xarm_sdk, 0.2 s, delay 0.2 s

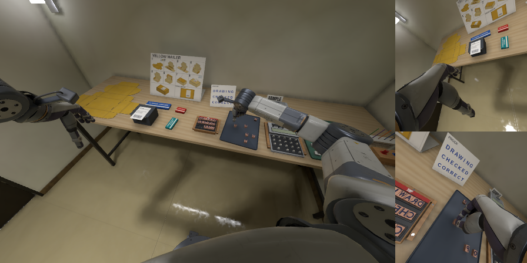R 627 -377 72, 0 0 -100, 84 -54 0, 0, tips 15 39 124, 16 53 126, 7 44 74, -10 40 66, -21 39 60. L 518 259 257, 0 0 -100, -100 0 0, 96, tips 15 12 123, 21 -106 124, 4 -106 125, -13 -107 122, -28 -104 102. Base. Camera 127 -22 574, 66 -18 -73, -26 -96 0
right.set_servo_cartesian([627.2, -377.2, 72.3, -180.0, 0.1, 57.2])
right.set_gripper_position(0)
right.move_thumb(15.0, 38.9, 124.2)
right.move_index(16.5, 52.5, 125.6)
right.move_middle(6.6, 43.5, 74.3)
right.move_ring(-9.9, 39.8, 66.1)
right.move_little(-21.2, 38.7, 59.8)
left.set_servo_cartesian([517.5, 259.4, 257.1, -180.0, 0.0, -90.0])
left.set_gripper_position(850)
left.move_thumb(15.0, 12.0, 123.1)
left.move_index(21.1, -105.6, 124.2)
left.move_middle(4.0, -106.2, 125.3)
left.move_ring(-12.6, -106.9, 121.5)
left.move_little(-28.2, -104.4, 102.2)
base.move(0.0, 0.0, 0.0)

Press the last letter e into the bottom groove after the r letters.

right.set_servo_cartesian([616.5, -426.8, 52.3, -180.0, 0.1, 58.3])
right.set_gripper_position(174)
right.move_thumb(15.0, 22.9, 124.2)
right.move_index(15.2, 71.1, 125.1)
right.move_middle(6.6, 43.6, 74.5)
right.move_ring(-9.9, 39.8, 66.2)
right.move_little(-20.7, 38.8, 59.9)
left.set_servo_cartesian([517.6, 259.9, 256.8, -180.0, 0.0, -90.0])
